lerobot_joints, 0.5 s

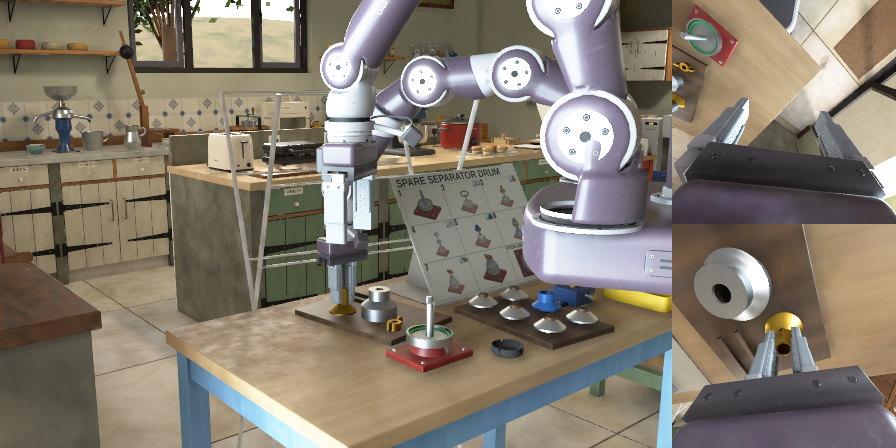R joints 2 62 19 65 0 34 30, 542 -207 886, -1 0 -100, 53 85 0, 22. L joints -4 10 17 117 0 36 4, 381 163 1111, 0 0 -100, 0 100 0, 94. Torso joints 830. Base. Camera 22 1088 1315, 37 -91 -20, -93 -38 -1
{"right_j1.pos": 2.2, "right_j2.pos": 62.1, "right_j3.pos": 19.4, "right_j4.pos": 64.5, "right_j5.pos": 0.4, "right_j6.pos": 34.1, "right_j7.pos": 29.7, "right_grip.pos": 23, "left_j1.pos": -4.5, "left_j2.pos": 10.5, "left_j3.pos": 16.9, "left_j4.pos": 116.7, "left_j5.pos": 0.1, "left_j6.pos": 35.9, "left_j7.pos": 4.4, "left_grip.pos": 100, "t1.pos": 830.0, "forward.pos": 0.0, "left.pos": 0.0, "turn_left.pos": 0.0}

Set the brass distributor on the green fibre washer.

{"right_j1.pos": 1.9, "right_j2.pos": 53.0, "right_j3.pos": 19.9, "right_j4.pos": 70.8, "right_j5.pos": 0.3, "right_j6.pos": 36.5, "right_j7.pos": 29.4, "right_grip.pos": 13, "left_j1.pos": -4.5, "left_j2.pos": 10.4, "left_j3.pos": 16.9, "left_j4.pos": 116.9, "left_j5.pos": 0.1, "left_j6.pos": 35.8, "left_j7.pos": 4.4, "left_grip.pos": 100, "t1.pos": 830.1, "forward.pos": 0.0, "left.pos": 0.1, "turn_left.pos": 0.0}
